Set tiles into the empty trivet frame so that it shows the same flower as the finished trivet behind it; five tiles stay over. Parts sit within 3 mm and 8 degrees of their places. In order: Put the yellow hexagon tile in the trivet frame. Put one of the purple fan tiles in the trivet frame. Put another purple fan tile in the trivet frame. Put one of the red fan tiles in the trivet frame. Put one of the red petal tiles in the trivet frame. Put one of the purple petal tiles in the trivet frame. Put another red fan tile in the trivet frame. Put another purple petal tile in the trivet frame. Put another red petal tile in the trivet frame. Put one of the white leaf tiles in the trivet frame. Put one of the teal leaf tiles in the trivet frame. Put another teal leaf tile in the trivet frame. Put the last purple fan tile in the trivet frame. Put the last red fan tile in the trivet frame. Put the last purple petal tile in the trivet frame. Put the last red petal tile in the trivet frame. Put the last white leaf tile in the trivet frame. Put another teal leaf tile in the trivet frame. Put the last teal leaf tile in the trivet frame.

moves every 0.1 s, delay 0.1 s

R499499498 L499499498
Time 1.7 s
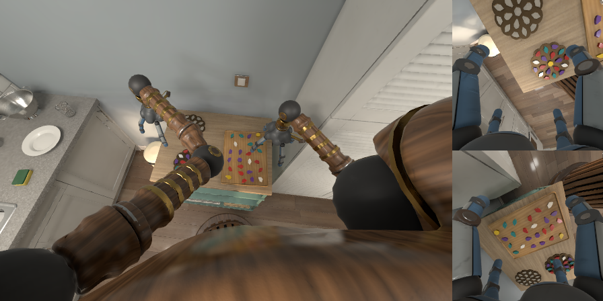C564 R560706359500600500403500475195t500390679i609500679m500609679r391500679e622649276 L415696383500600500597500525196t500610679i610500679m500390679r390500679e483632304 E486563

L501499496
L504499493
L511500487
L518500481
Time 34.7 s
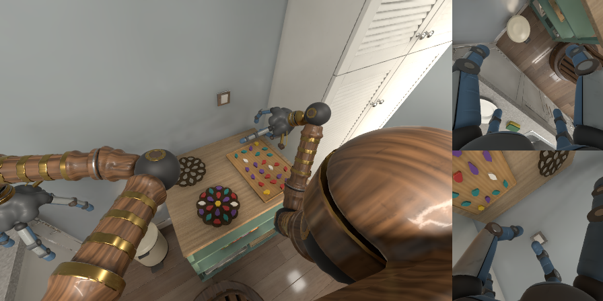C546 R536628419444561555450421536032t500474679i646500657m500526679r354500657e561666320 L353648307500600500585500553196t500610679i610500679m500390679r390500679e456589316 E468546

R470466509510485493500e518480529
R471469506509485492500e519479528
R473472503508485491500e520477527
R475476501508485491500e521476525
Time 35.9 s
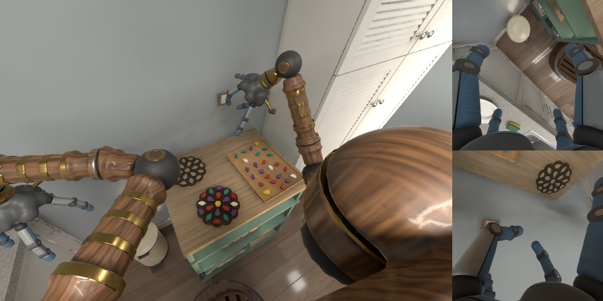C546 R508607422446576535416453473032t500474679i646500657m500526679r354500657e590633348 L353648307500600500585500553196t500610679i610500679m500390679r390500679e456589316 E468546

R499509494500490488500e522471509
R503511494499491488500e521471508
R506513494498492489500e520472506
R508514494497493489500e519472505
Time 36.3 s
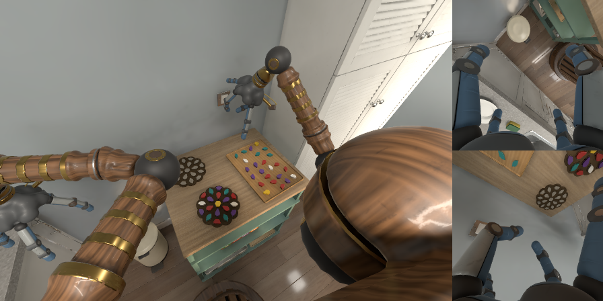C546 R508613420456586527414468461032t500474679i646500657m500526679r354500657e600620351 L353648306500600500585500553196t500610679i610500679m500390679r390500679e456589316 E468546

R511515494497493489500e518472504
R513516494497494489500e518473502
R516516494497495489500e516474501
R517515494496495490500e514475501
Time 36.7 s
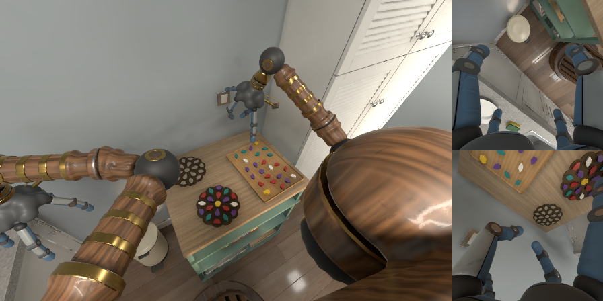C546 R514620418469593520414481454032t500474679i646500657m500526679r354500657e608609352 L353648306500600500585500553196t500610679i610500679m500390679r390500679e456589316 E468546

R519515494496496491500e514476500
R519515494496497491500e514477499
R520514494496498492500e511478499
R520513494496498492500e510479499
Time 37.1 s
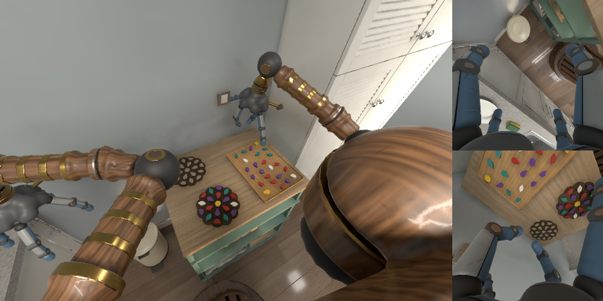C546 R523628415481597512414490450032t500474679i646500657m500526679r354500657e615599350 L353648306500600500585500553196t500610679i610500679m500390679r390500679e456589316 E468546

R520511494496498493500e508482499
R518510494496499494500e507484499
R518509494496499494500e507483499
R517508495497499495500e505487499
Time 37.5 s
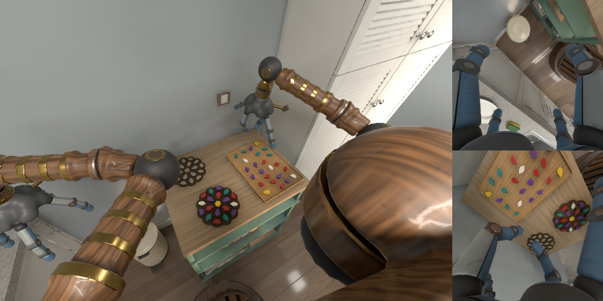C546 R532634413491599506415496448032t500474679i646500657m500526679r354500657e619591349 L353648306500600500585500553196t500610679i610500679m500390679r390500679e456589316 E468546

R515506495497500495500e504490499
R513505495497500496500e503490500
R511504496498500497500e502492500
R508503496499500497500e502493500
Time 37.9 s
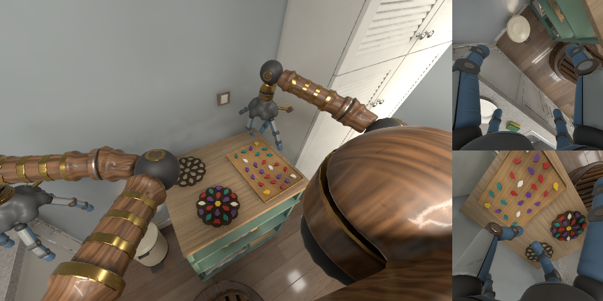C546 R539637412497600501415499448032t500474679i646500657m500526679r354500657e622587348 L353648306500600500585500553196t500610679i610500679m500390679r390500679e456589316 E468546

R506502496499500498500e500495501
R504501497e500496501
Re498499502
hold
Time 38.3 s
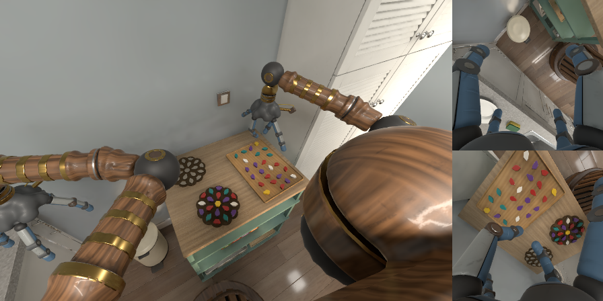C546 R541638411500600500415500448032t500474679i646500657m500526679r354500657e623585347 L353648306500600500585500553196t500610679i610500679m500390679r390500679e456589316 E468546

hold
hold
R500500498 L500501498
R500505498e498506503 L500505498e501505500
R500511498e497513503 L500512499e500512500
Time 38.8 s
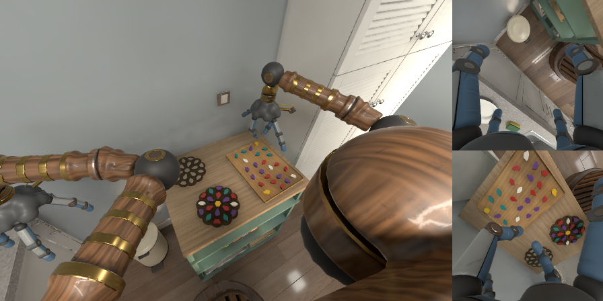C546 R542639411500600500415500448032t500474679i646500657m500526679r354500657e623586347 L353648306500600500585500553196t500610679i610500679m500390679r390500679e456589316 E468546

R499517499e497519503 L500518499e500519500
R499522499e497522502 L499523499e500523500
R499526498e497525502 L499526498e500525499
R500522498e498523502 L499523498e500522499
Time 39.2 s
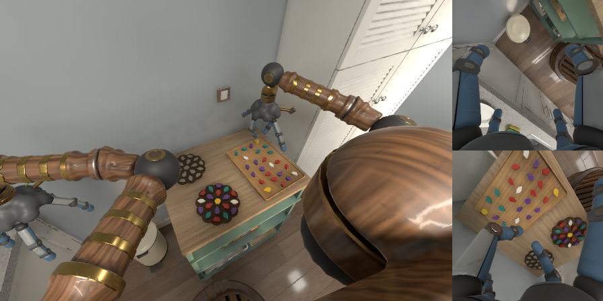C546 R541639411500600500415500448032t500474679i646500657m500526679r354500657e622587347 L353649307500600500585500553196t500610679i610500679m500390679r390500679e456590316 E468546

R500519498e498521502 L500520498e501521500
R500518498e498521503 L500519498e501521500
R500520498e497522503 L500520498e500522500
R500520498e497522503 L500521499e500522500
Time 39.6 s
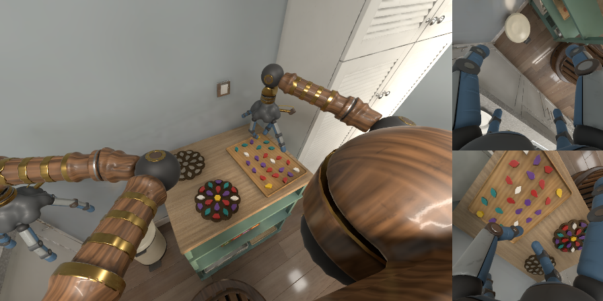C546 R541640411500600500415500448032t500474679i646500657m500526679r354500657e623587347 L353649307500600500585500553196t500610679i610500679m500390679r390500679e456590316 E468546

R499521498e497523502 L500522499e500523500
R499520498e497522502 L499521499e500522500
R500519498e497521502 L499520498e500521500
R500517499e498520503 L500518498e500520500
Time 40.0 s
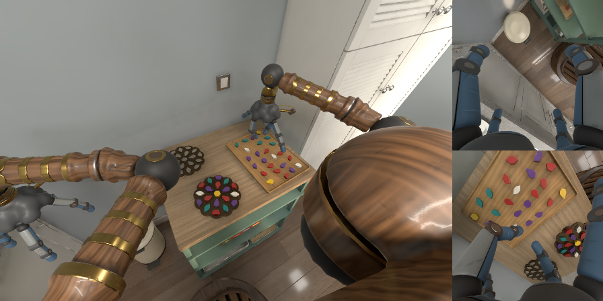C546 R541640411500600500415500448032t500474679i646500657m500526679r354500657e622587347 L353650307500600500585500553196t500610679i610500679m500390679r390500679e456591316 E468546

R500518499e497520503 L500518498e500520500
R500516498e497519503 L500517499e500519500
R500511498e498515503 L500512499e500515501
R499505498e498507503 L500505498
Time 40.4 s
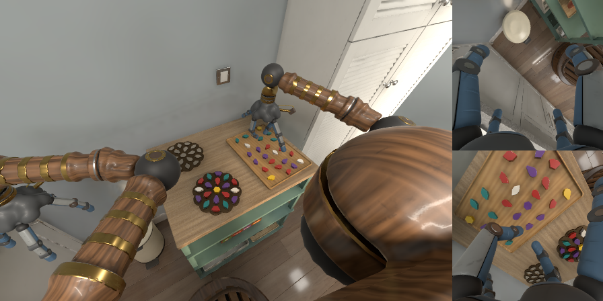C546 R541639411500600500415500448032t500474679i646500657m500526679r354500657e623586347 L353649307500600500585500553196t500610679i610500679m500390679r390500679e456589316 E468546

Re497501503 L499501498
hold
hold
hold
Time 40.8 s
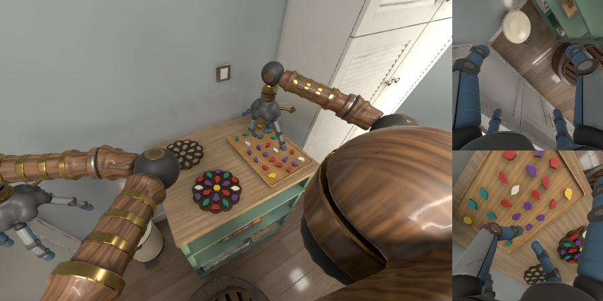C546 R541638411500600500415500448032t500474679i646500657m500526679r354500657e623585348 L353648307500600500585500553196t500610679i610500679m500390679r390500679e456588316 E468546

R501501504500499500500
R502504510e496490506
R504509519e494483509
R505512528500499500500
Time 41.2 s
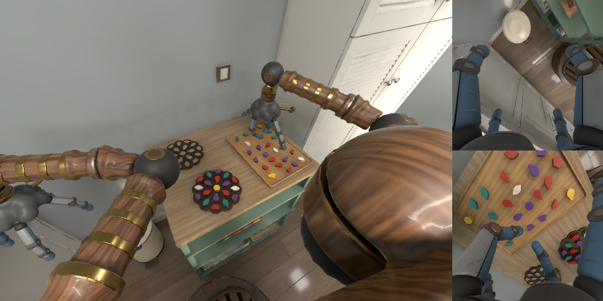C546 R542640415500600500415500447032t500474679i646500657m500526679r354500657e622581349 L353648307500600500585500553196t500610679i610500679m500390679r390500679e456588316 E468546

R506516536
R507519542501498500500
R509520544
R509520544501499499500e476505518
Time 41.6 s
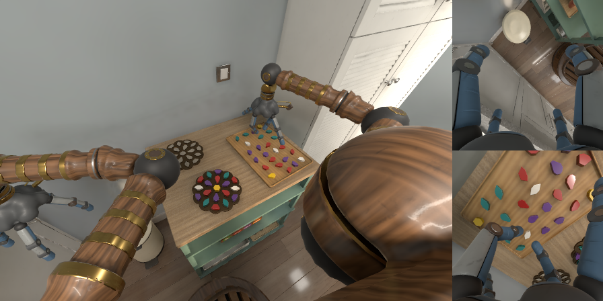C546 R545647432500600499417499445032t500474679i646500657m500526679r354500657e614583355 L353648307500600500585500553196t500610679i610500679m500390679r390500679e456588316 E468546

R508519544501498499500e473502520
R507519544502498500500e471505520
R508520544502499500500e467514519
R508519543502499500500e464511520
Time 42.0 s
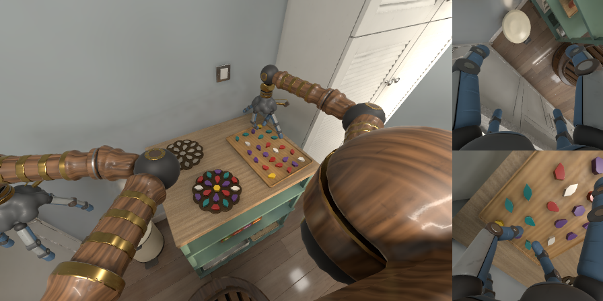C546 R549656452500600498418499443032t500474679i646500657m500526679r354500657e602586364 L353648306500600500585500553196t500610679i610500679m500390679r390500679e456588316 E468546

R507517536502499499500
R506512528502499499500
R503506516
R501502507
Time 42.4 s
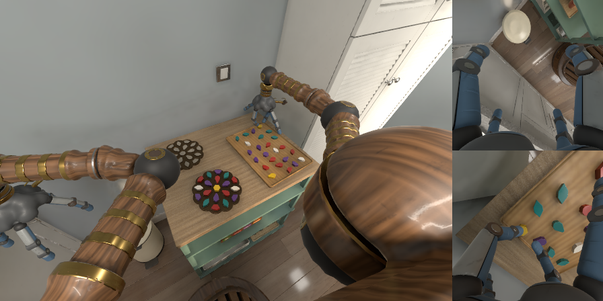C546 R552664466500600498419499442032t500474679i646500657m500526679r354500657e590587370 L353648306500600500585500553196t500610679i610500679m500390679r390500679e456588316 E468546

hold
hold
hold
R499506498
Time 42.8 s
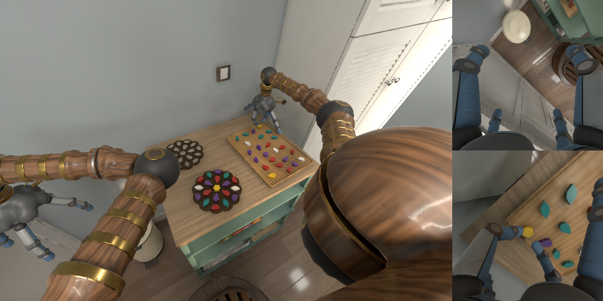C546 R552664468500600499419500442032t500474679i646500657m500526679r354500657e590587370 L353648306500600500585500553196t500610679i610500679m500390679r390500679e456588316 E468546

R499513498
R499515498
R500513498
R500508498
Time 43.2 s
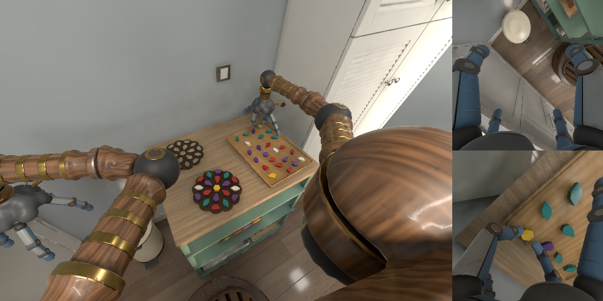C546 R552670468500600499419500442032t500474679i646500657m500526679r354500657e589590370 L353648306500600500585500553196t500610679i610500679m500390679r390500679e456588316 E468546

R500503498
hold
R499500498
hold
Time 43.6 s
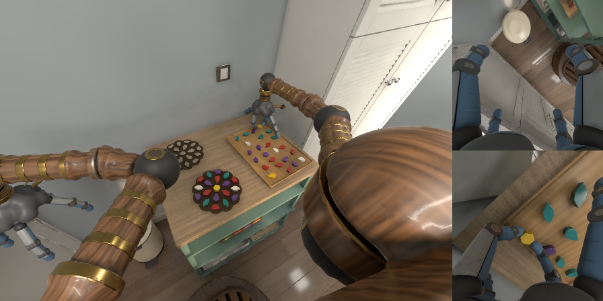C546 R552671468500600500419500442032t500474679i646500657m500526679r354500657e589591370 L353648306500600500585500553196t500610679i610500679m500390679r390500679e456588316 E468546

hold
R499499498
R499498498
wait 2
Rt500503500m500497500
Rt500505500m500495500
R500498498t500505500
Rt500505500m500495500
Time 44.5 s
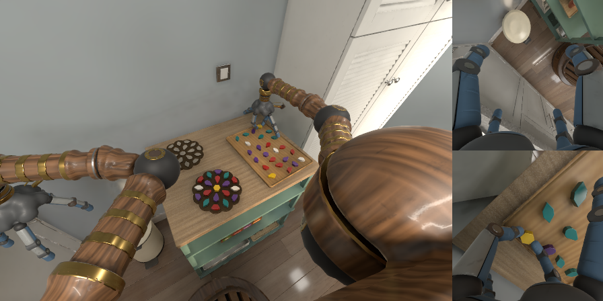C546 R552671468500600500419500442027t500477679i646500657m500523679r354500657e589591370 L353648306500600500585500553196t500610679i610500679m500390679r390500679e456588316 E468546

Rt500502499i498500501m500497499r502500501
Ri496500503m500497498r504500503
R500497499t500501498i496500504r504500504
R500491499
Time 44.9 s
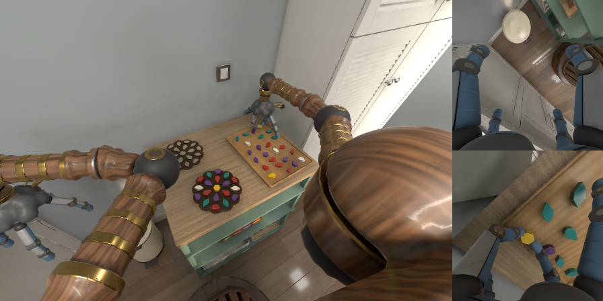C546 R552671467500600499419500442026t500477679i643500660m500523679r357500660e589591370 L353648306500600500585500553196t500610679i610500679m500390679r390500679e456588316 E468546

R498484498i497500503m500498499r503500503
R494481495i499500501r501500501
R489482492500501500500e498490503
R479486488
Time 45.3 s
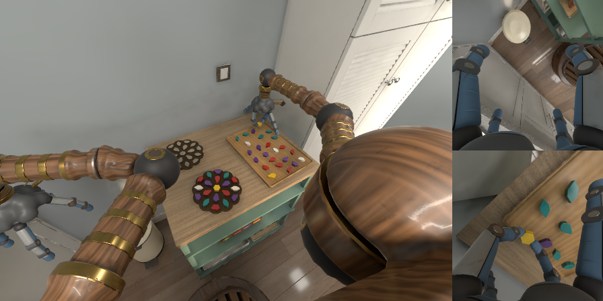C546 R550664466500600500418500442026t500477679i642500661m500523679r358500661e591587370 L353648306500600500585500553196t500610679i610500679m500390679r390500679e456588316 E468546

R469491483500501500500
R459496479500502500500
R454498476500502500500
R452499474500502500500e488503505
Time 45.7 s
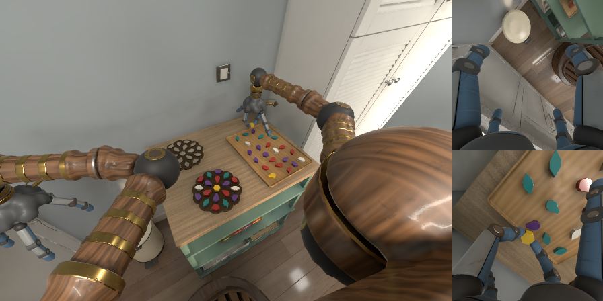C546 R533662458500600500417501444026t500477679i642500661m500523679r358500661e590589370 L353648306500600500585500553196t500610679i610500679m500390679r390500679e456588316 E468546

R453498474500502500500
R453497475499502500500
R452499475499502501500
R452499475500502501500e480504507
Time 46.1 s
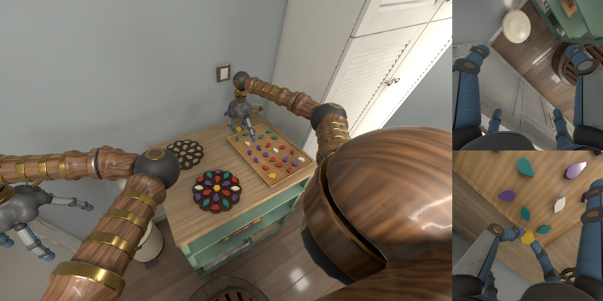C546 R513662448501600500415501447026t500477679i642500661m500523679r358500661e585591372 L353648306500600500585500553196t500610679i610500679m500390679r390500679e456588316 E468546

R452499475500502500500e477502508
R452498475499502500500e474503508
R452499474499502500500e471505508
R452499474500502500500e471505507
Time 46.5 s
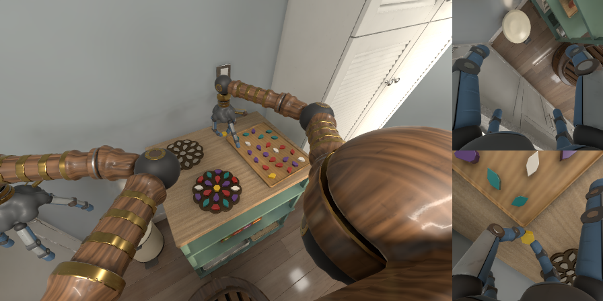C546 R492662437501600500413501450026t500477679i642500661m500523679r358500661e575591375 L353648306500600500585500553196t500610679i610500679m500390679r390500679e456588316 E468546

R453499475500502501500e470504507
R453499475500502501500e468503507
R453499475e467503506
R452499475500502500500e464503505
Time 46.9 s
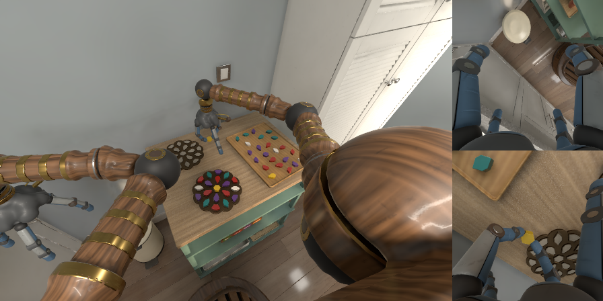C546 R471662427500600500412501453026t500477679i642500661m500523679r358500661e563592378 L353648306500600500585500553196t500610679i610500679m500390679r390500679e456588316 E468546

R452499475e462503504
R452502474500502501500e461505503
R454506475500502501500e463506501
R461507479500502500500e465505500
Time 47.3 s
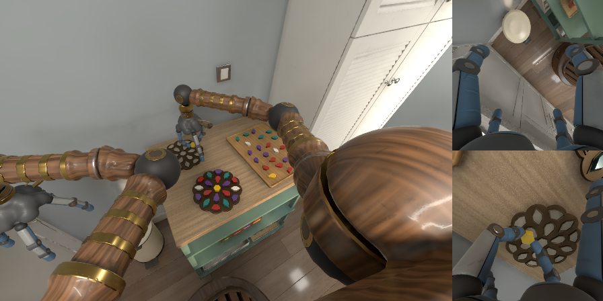C546 R450664417500600500410500456026t500477679i642500661m500523679r358500661e548594379 L354648306500600500585500553196t500610679i610500679m500390679r390500679e457588316 E468546

R469506483e471503499
R481503489
R492501494500500501500
R498500497
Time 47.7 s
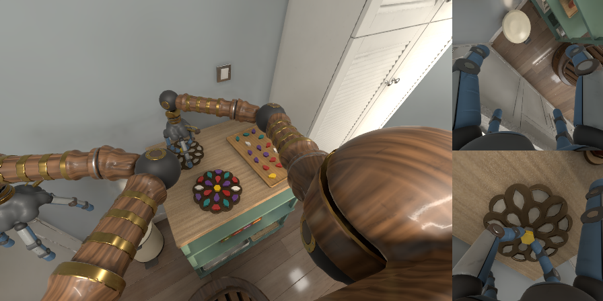C546 R441666412501600500410501457026t500477679i642500661m500523679r358500661e540595379 L354648307500600500585500553196t500610679i610500679m500390679r390500679e457588316 E468546

hold
hold
hold
R499502500500501500500
R499505501500502500500
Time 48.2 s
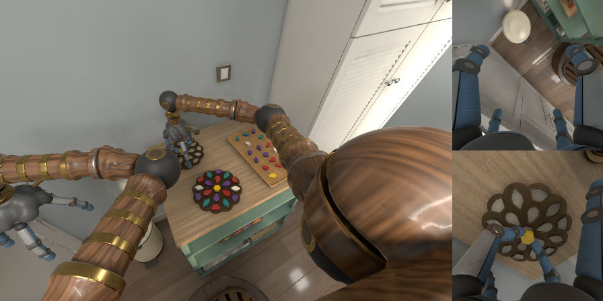C546 R441666412500600500410500457026t500477679i642500661m500523679r358500661e540595379 L354648307500600500585500553196t500610679i610500679m500390679r390500679e457588316 E468546

R500506500
R500505499
R500503499
R500501498
